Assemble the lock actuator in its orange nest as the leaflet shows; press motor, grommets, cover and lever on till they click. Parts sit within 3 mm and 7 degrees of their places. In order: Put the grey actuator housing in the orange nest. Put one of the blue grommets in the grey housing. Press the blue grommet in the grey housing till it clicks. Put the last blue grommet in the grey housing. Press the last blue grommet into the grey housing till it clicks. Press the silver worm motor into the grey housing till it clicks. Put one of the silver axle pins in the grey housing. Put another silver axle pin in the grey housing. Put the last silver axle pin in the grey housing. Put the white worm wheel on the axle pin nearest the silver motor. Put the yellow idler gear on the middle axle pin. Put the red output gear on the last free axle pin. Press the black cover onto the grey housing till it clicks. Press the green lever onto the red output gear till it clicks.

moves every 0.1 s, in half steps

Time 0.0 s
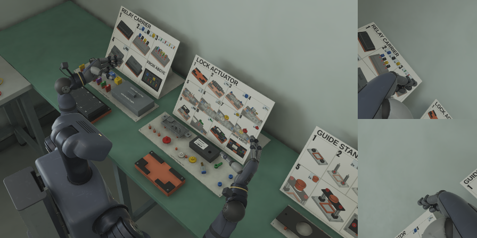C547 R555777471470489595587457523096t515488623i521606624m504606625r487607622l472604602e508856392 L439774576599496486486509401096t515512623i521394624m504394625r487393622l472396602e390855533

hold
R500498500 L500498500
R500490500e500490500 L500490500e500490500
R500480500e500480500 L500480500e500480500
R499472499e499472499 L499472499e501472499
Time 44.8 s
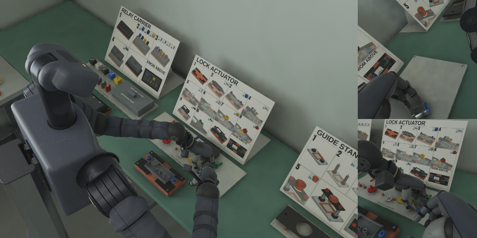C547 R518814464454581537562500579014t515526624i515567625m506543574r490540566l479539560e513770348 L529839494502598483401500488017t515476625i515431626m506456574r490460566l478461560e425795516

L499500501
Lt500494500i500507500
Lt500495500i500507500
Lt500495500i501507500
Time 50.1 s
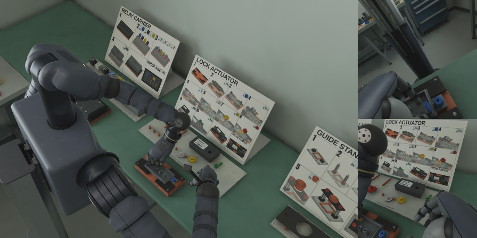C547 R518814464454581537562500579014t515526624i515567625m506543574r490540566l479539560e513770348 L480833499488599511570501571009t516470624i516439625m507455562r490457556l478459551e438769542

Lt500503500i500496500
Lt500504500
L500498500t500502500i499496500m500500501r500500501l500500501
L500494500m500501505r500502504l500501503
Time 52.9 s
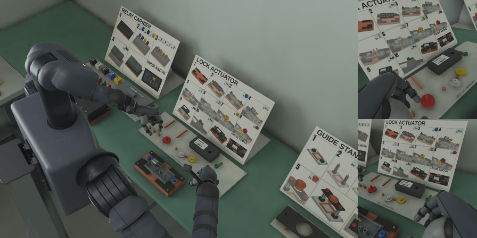C547 R518814464454581537562500578014t515526624i515567625m506543574r490540566l479539560e513770348 L479826535527591467414507450014t515474624i515432625m506457574r490459566l478461560e368766549

L497506530496424496500
L495508528497426494500
L494516524498442496500
L495524517499462499500
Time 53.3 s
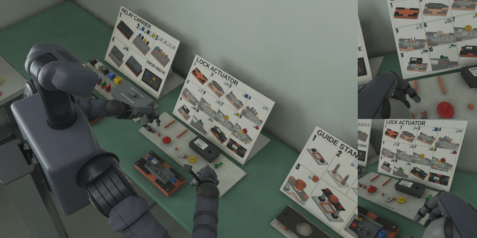C547 R518814464454581537562500579014t515526624i515567625m506543574r490540566l479539560e513770348 L478828541543589481446508417014t515474624i515432625m506457574r490459566l478461560e363783530

L499520510500482500500
L500510503501494501500
hold
L500500500
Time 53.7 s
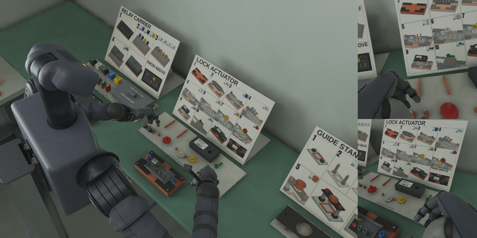C547 R518814464454581537562500579014t515526624i515567625m506543574r490540566l479539560e513770348 L478830542543589484450509414014t515474624i515432625m506457574r490459566l478461560e364787526

L500500500t500498500i500502500
L507506501t500495500i500504500
L514514502i500504500
L514522502t499500500i500501500
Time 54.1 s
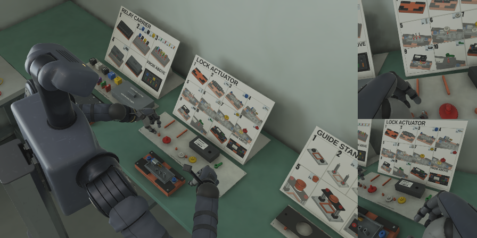C547 R518814464454581537562500578014t515526624i515567625m506543574r490540566l479539560e513770348 L480832542543589484450509414009t516470624i515435625m506457574r490459566l478461560e366788525

L511528502t500496499i500505499r500500499l501500499
L507524501t499500500i500501500r500501500l501500500
L503518500t500495499i500505499m500500499r500500499l500500499
L500510500t500500501i500500501m500500501r500500501l500500501
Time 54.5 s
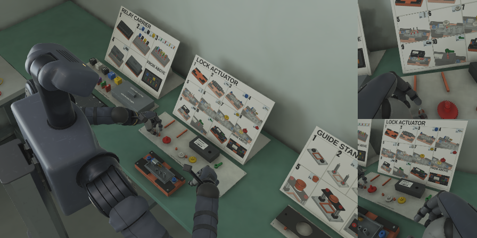C547 R518814464454581537562500578014t515526624i515567625m506543574r490540566l479539560e513770348 L482837542543589484450509414004t515467624i516439625m506457573r490460565l479461559e368790523

Lt500498500i500502500m501500500r500500501l500501500
Lt500502500i500499500m500500501l500500501
L500500500t500501500
Lt500498500i500501500
Lt500496500i500503500
Lt500495500
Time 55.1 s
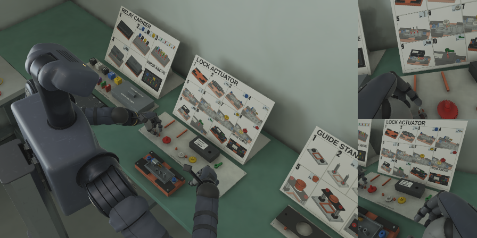C547 R518814464454581537562500578014t515526624i515567625m506543574r490540566l479539560e513770348 L482837542543589484450509414003t515466624i516440625m506457574r490460566l479461560e368790523

Lt500496500i500504500
Lt500496500i500504500
Lt500496500i500504500
Lt500496500i501504500
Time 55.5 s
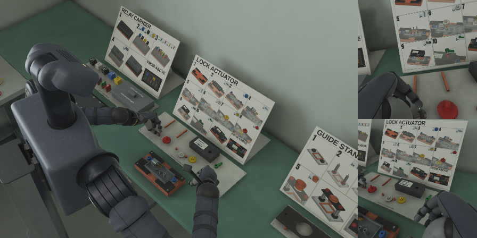C547 R518814464454581537562500578014t515526624i515567625m506543574r490540566l479539560e513770348 L482837542543589484450509414000t515462624i516444625m506457574r490460566l479461560e368790523

Lt500499499i500502499l500500499
Lt500497499i500503499m500500498r500500498l500500498
L500498500t500495499i500504499m500500497r500500497l501500497
L500496500t500495499m500500497r500500497
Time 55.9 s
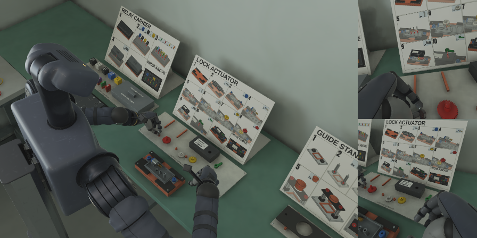C547 R518814464454581537562500578014t515526624i515567625m506543574r490540566l479539560e513770348 L482837542543589484450509414000t515462624i516445625m506457573r490460565l478461559e368790523

L500492500i501504499m500500497r500500497l500499498
L500490500
L500490500
L500488500
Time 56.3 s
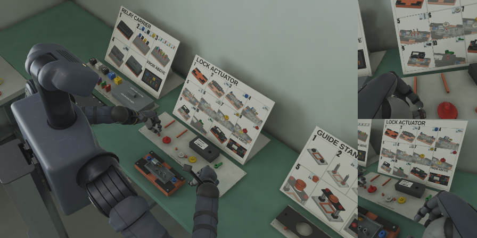C547 R518814464454581537562500579014t515526624i515567625m506543574r490540566l479539560e513770348 L482835542543589484450509414000t515461625i517445626m506457570r490460562l478460556e368789524

L500476500
L499462499e496488519
L499454475500518500500
L501456443500542500500
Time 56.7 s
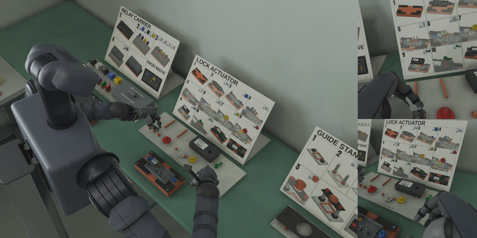C547 R518814464454581537562500579014t515526624i515567625m506543574r490540566l479539560e513770348 L482828540542589482446509417000t515461625i517445626m506457570r490460562l478460556e367786528

L503468421500556500500
L503484409500562500500
L504494402497566500500
L503498401497566500500
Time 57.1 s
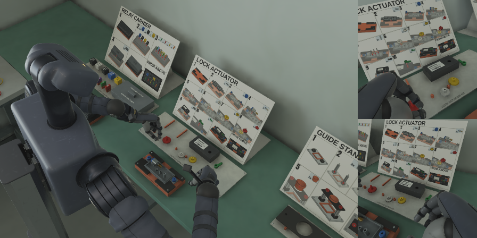C547 R518814464454581537562500578014t515526624i515567625m506543574r490540566l479539560e513770348 L482823520530589465415509449000t515461625i517445626m506457570r490460562l478460556e367777540

L503498401499564499500t502496499m500500499r500499499l501500499
L503498401500564500500
L503506409500560500500
L505518419497552500500
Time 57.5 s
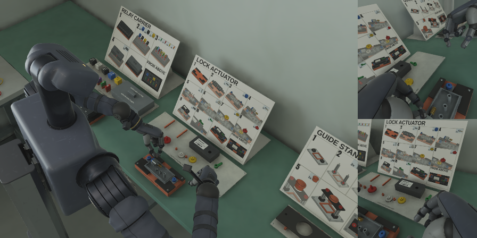C547 R518814464454581537562500578014t515526624i515567625m506543574r490540566l479539560e513770348 L481824499511589456401509492000t516461625i517445626m506457569r490459561l479460555e378773548

L504528446497534500500
L502532477
L500522494
L499510499
